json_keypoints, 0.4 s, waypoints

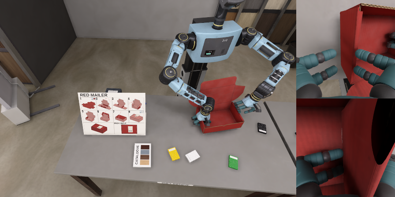R 460 -156 3, 0 -2 -100, -6 -100 2, 9, tips 19 -11 106, 19 14 107, -19 14 107, -19 -11 106. L 474 93 113, -2 -26 -97, -5 -97 26, 30, tips 19 23 109, 19 -23 109, -19 -23 109, -19 23 109. Base. Camera 1011 -606 986, -65 10 -75, 16 99 -1
{"right": {"points": [460.4, -153.5, 123.3, 460.7, -141.3, 3.0, 459.0, -170.1, 3.6], "thumb": [18.6, -11.0, 105.5], "index": [18.6, 14.0, 106.9], "middle": [-18.6, 14.1, 106.7], "ring": [-18.6, -10.7, 105.7]}, "left": {"points": [476.1, 123.6, 228.6, 472.7, 68.8, 119.0, 475.3, 117.0, 106.2], "thumb": [18.6, 23.2, 109.0], "index": [18.6, -23.0, 109.1], "middle": [-18.6, -23.0, 109.2], "ring": [-18.6, 23.0, 109.1]}, "base": [0.0, 0.0, 0.000]}

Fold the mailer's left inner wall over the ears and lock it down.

{"right": {"points": [460.2, -150.3, 123.7, 460.5, -139.0, 3.3, 458.7, -169.1, 4.2], "thumb": [18.6, -12.2, 105.2], "index": [18.6, 13.7, 105.2], "middle": [-18.6, 14.8, 105.0], "ring": [-18.6, -11.9, 105.4]}, "left": {"points": [477.3, 146.1, 188.9, 473.8, 80.1, 85.7, 476.5, 126.5, 67.9], "thumb": [18.6, 22.9, 108.5], "index": [18.6, -23.2, 109.4], "middle": [-18.6, -23.0, 109.3], "ring": [-18.6, 23.4, 108.4]}}
